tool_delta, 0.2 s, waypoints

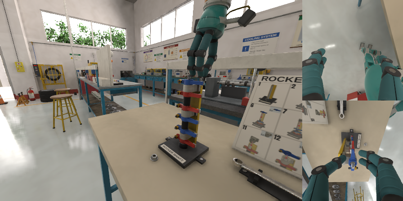R 142 3 333, -10 99 5, -74 -4 -67, 30, tips 0 -24 146, 12 22 146, -12 23 147. L -366 -62 102, -1 100 0, 100 1 7, 126, tips 0 75 145, 12 -74 147, -12 -74 147. Base. Head 5 15. Camera 282, 0 26 97, 100 0 0

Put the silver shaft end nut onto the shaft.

R517504482500501496501t500500500i500500500m500500500 L499500499 B500500500
